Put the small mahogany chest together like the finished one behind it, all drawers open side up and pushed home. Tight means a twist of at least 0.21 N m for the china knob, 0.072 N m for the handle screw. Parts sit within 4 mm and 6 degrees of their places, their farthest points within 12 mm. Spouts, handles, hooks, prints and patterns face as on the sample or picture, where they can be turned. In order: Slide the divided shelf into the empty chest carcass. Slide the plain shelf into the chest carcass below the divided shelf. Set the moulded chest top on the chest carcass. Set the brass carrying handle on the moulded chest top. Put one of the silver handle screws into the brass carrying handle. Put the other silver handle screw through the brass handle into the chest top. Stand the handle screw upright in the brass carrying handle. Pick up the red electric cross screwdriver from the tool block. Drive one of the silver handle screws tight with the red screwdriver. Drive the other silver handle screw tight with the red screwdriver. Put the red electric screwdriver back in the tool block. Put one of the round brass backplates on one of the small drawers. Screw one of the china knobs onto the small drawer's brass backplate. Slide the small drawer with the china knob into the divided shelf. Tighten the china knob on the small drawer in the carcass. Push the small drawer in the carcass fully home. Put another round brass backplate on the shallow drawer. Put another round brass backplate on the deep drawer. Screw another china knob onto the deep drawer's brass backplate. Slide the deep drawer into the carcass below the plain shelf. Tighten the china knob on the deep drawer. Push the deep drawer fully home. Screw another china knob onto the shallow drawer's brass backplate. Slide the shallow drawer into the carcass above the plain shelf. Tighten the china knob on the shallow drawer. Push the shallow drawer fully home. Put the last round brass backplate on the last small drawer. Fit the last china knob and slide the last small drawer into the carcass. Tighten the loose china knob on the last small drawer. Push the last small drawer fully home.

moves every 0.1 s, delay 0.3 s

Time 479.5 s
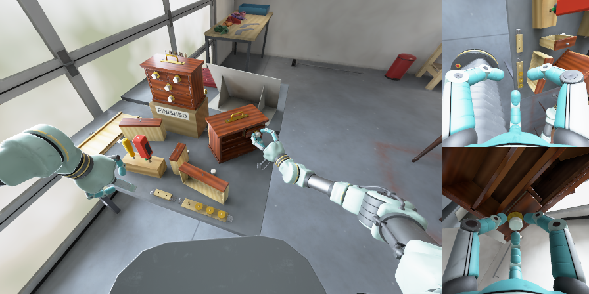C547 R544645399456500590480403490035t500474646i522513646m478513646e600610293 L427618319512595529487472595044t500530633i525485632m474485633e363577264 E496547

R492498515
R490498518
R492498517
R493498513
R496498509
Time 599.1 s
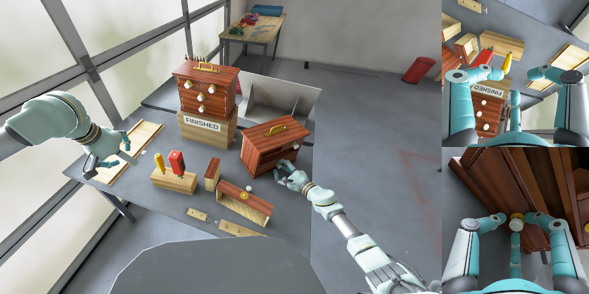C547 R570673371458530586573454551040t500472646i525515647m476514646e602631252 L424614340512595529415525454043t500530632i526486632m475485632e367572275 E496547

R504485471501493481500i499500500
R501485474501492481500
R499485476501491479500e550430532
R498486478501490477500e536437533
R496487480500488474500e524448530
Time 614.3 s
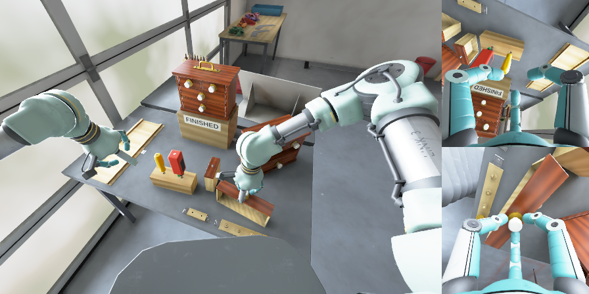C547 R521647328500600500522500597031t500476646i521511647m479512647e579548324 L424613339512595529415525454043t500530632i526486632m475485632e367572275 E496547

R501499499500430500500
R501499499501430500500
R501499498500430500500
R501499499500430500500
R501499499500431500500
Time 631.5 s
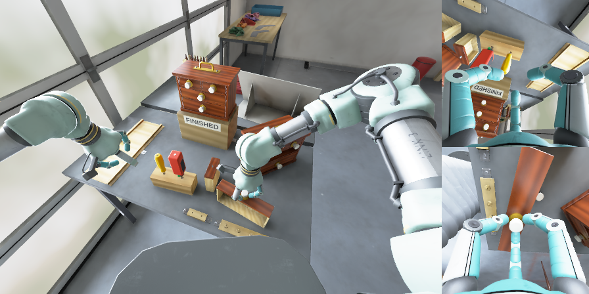C547 R521648328500600500571500570030t500477646i520512646m480512646e578548324 L424613339512595529415525454043t500530632i526486632m475485632e368572275 E496547

R501499500500431500500
R501499499500431500500
R501499499500430500500
R501499498500430500500
R501499499500430500500
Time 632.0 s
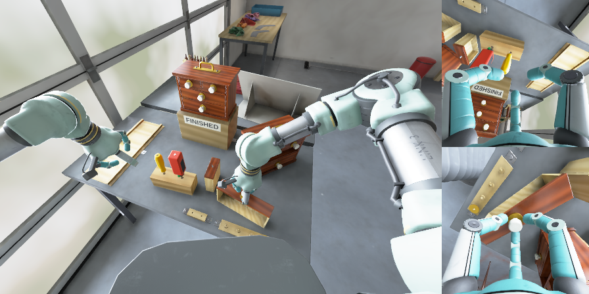C547 R521648328500600500482500598032t500476647i521512646m479512647e580551324 L424613339512595529415525454043t500530632i526486632m475485632e368572275 E496547

R501499499500430500500
R501499499500430500500
R501499499500430500500
R501498499501431500500
R501499499501431500500
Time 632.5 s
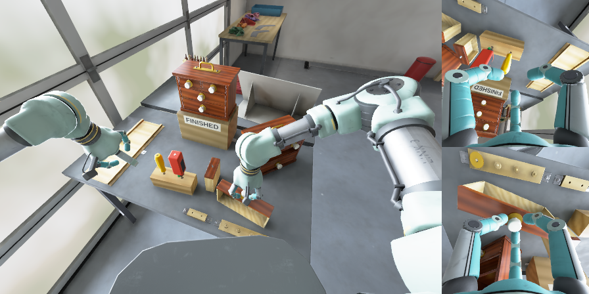C547 R521648328500600500411500546032t500476647i521512646m479512647e582555324 L424613339512595529415525454043t500530632i526486632m475485632e368572275 E496547

R501499499500430500500
R501499499500430500500
R501499499500430500500
R501499499500430500500
R501499498500430500500
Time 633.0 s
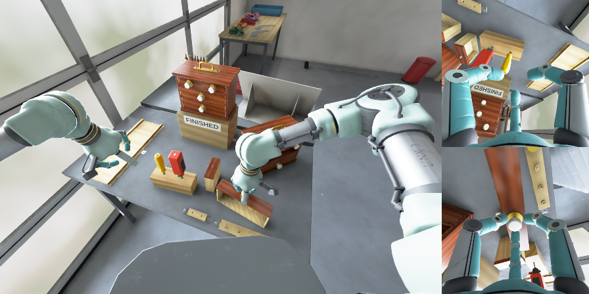C547 R521648328500600500419500442032t500476647i521512646m479512647e584558323 L424613339512595529415525454043t500530632i526486632m475485632e367572275 E496547

R501498499500431500500
R501499499500431500500
R501499499500430500500
R501499499500430500500
R501499499500430500500
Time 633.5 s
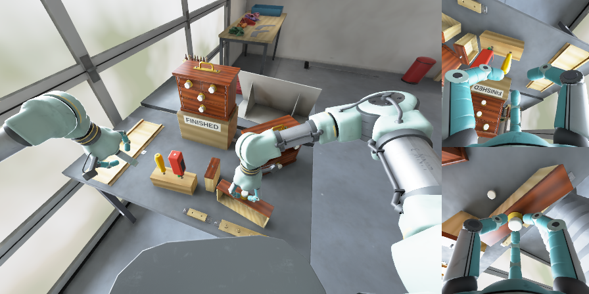C547 R521648328500600500506500400032t500476647i521512646m479512647e585561322 L424613339512595529415525454043t500530632i526486632m475485632e368572275 E496547

R501499499500430500500
R501499499500430500500
R501499499500431500500
R501499498500434500500
R501499498500453500500
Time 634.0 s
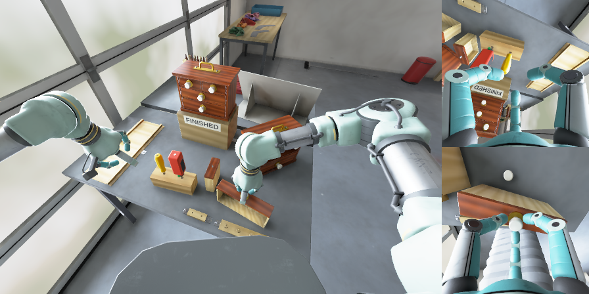C547 R521648328501600500582499443032t500476647i521512646m479512647e587565321 L424613339512595529415525454043t500530632i526486632m475485632e368572275 E496547

R500498499500474501500
hold
R501499499
hold
hold
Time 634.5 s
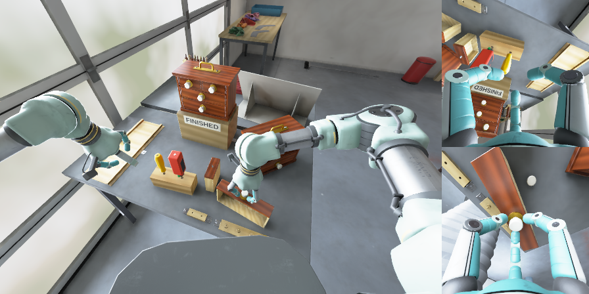C547 R521648328500600500599500511032t500476647i521512646m479512647e587567321 L424613339512595529415525454043t500530632i526486632m475485632e367572275 E496547

hold
Rt500504500i497498500m504498500
R501499499t500505500i491495500m505497500
Rt500505500
Rt500505500i496498500m505497500
Rt500501500m501499500
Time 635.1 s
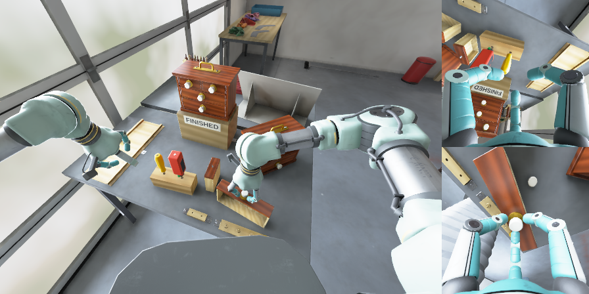C547 R521648328500600500599500512028t500478647i519511646m481511647e588567321 L424613339512595529415525454043t500530632i526486632m475485632e367572275 E496547

Rt500512494i484491491m517491491
R501500499t500521488i473484481m527485481
R501500499500504500500t500519490i475486483m525486483
R501500499501522500500i476487484m524487484
R501501499501543500500m524486484
R501501499500560500500i475487484
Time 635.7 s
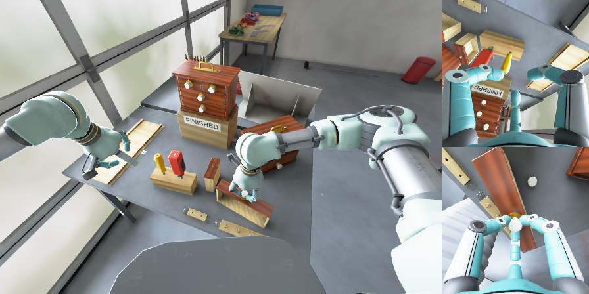C547 R521648328500600500599500512018t500483646i514508646m485509646e588567321 L424613339512595529415525454043t500530632i526486632m475485632e367572275 E496547

R501501499500567500500t500519489i474486482m525485482
R501501499500569500500t500522487i471484478m528483479
R501501499500569500500t500524485i468483475m531482476
R501501499500569500500t500526484i466481472m533480473
R501501499500569500500t500527483i465481471m534480471
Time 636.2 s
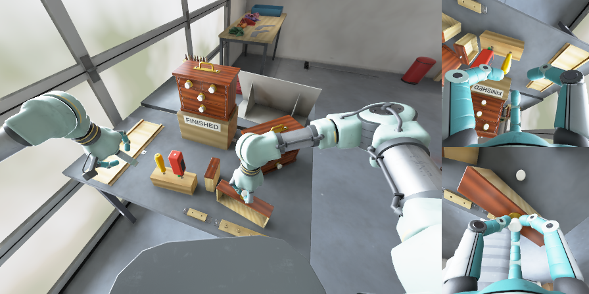C547 R521648328500600500585500447017t500483646i514508646m485509646e587565322 L424613340512595529415525454043t500530632i526486632m475485632e367572275 E496547

R501501499500569500500i465481470
R501501499500569500500
R501501499501569500500
R501501499501569500500
R501501499501569500500
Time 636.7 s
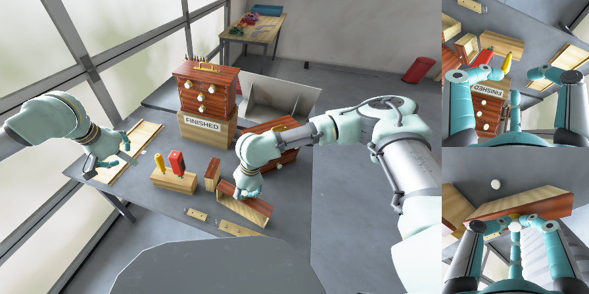C547 R521649328500600500502500400017t500484645i514508646m486509646e585562322 L424613340512595529415525454043t500530632i526486632m475485632e368572275 E496547

R501501500500565501500i464481470m534479471
R501500500500547501500
R501500500500526500500
hold
hold
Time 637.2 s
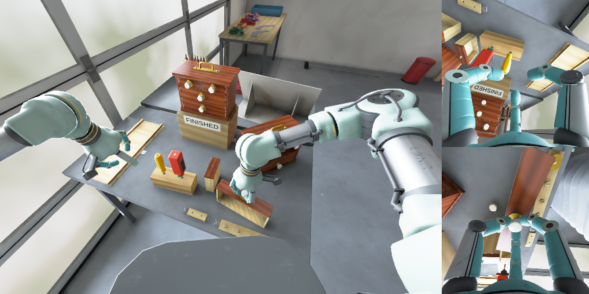C547 R521649328500600500419500442017t500484645i514507646m486509646e584559323 L424613340512595529415525454043t500530632i526486632m475485632e368572275 E496547

Ri463482470
hold
hold
Re505510498
R501500499e509524495
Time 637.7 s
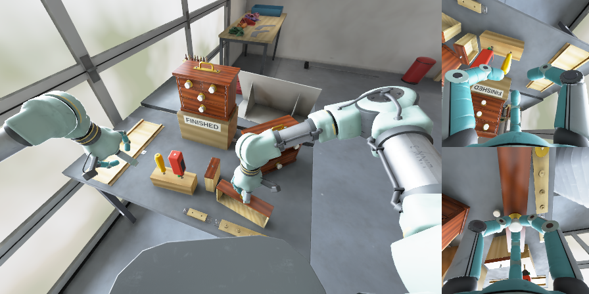C547 R521649328500600500411500454017t500484645i514508646m486509646e584558323 L424613340512595529415525454043t500530632i526486632m475485632e368572275 E496547

Rt500525485i466483473m532480474e514537491
Rt500526484i465483472m533480473e514543489
Rt500527483i464482470m534479471e512544488
Re509545487
Re506544486
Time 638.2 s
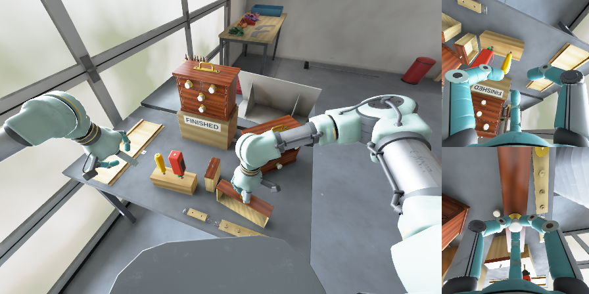C547 R521649328500600500411500454017t500484645i514508646m485509646e587567321 L424614340512595529415525454043t500530632i526486632m475485632e368572275 E496547

Re504544485
Re501543484
Re498543483
Re496543482
Re493541482
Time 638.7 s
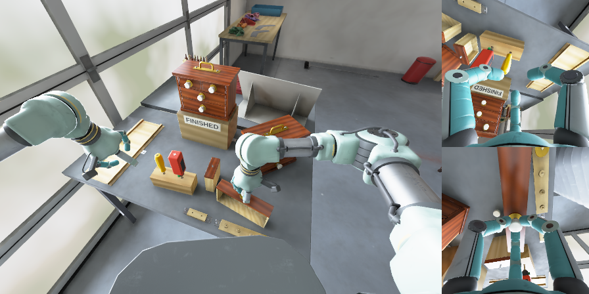C547 R521649328500600500411500454017t500484645i514508646m485509646e590585315 L424613340512595529415525454043t500530632i526486632m475485632e367572275 E496547

Re491540482
Re488538482
R501495499e489528487
R501486499e494509497
R502476499500503500500t500525484i465484472m533480473e500490507
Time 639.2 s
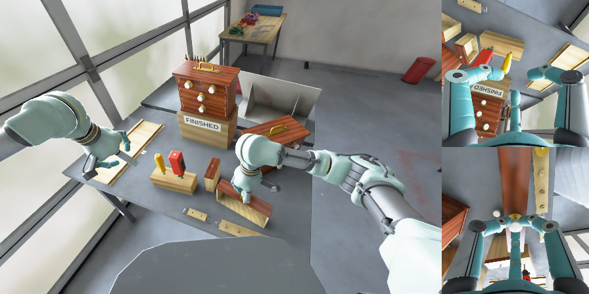C547 R521649328500600500411500454017t500484645i514508646m485509646e588601308 L424614340512595529415525454043t500530632i526486632m475485632e368572275 E496547

R505467500500508500500t500520489i471487480m527484480
R511466499500517501500t500519490i472488481m526484482
R518471498499526502500t500522487i469485477m530483477
R525478497498533503500t500525485i466483473m533481473
R529485497497536504500t500527482i464481469m536480469e532485490
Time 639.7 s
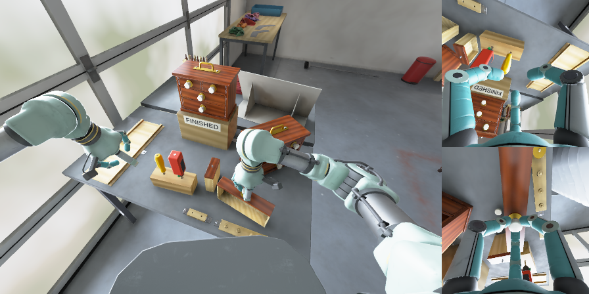C547 R522642328500600500409500458017t500484645i514508646m485509646e588598309 L424613339512595529415525454043t500530632i526486632m475485632e368572275 E496547

R532489496496537506500t500527483
R533493496496537508500i464482470m536480470
R534495496496537509500i464481469m536480469
R534497495497536511500
R535499495498535512500e542505457
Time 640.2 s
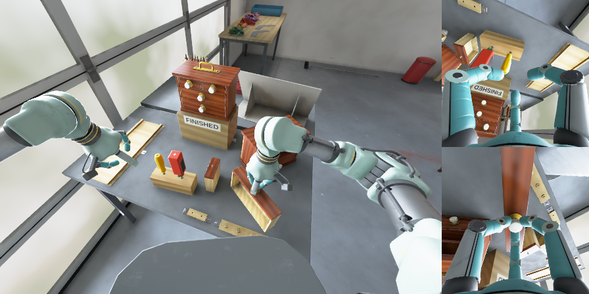C547 R532634327494600498400494505017t500484645i513509646m485509646e602591305 L424613339512595529415525454043t500530632i526486632m475485632e367572275 E496547

R536500495500534514500
R537502495501534515500
R538503495503533517500
R538505495504533519500
R537506496507531520500
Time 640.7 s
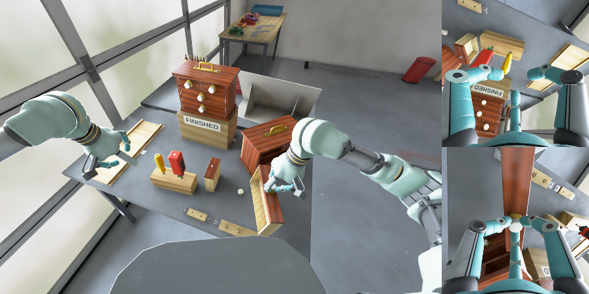C547 R546634326477597502418479554017t500484645i513509646m485509646e621592286 L424613339512595529415525454043t500530632i526486632m475485632e367572275 E496547

R536508497509530520500
R533508498511527519500
R531508499512524518500e524468446
R527508500513521517500e517469458
R525509501514519516500e512471469
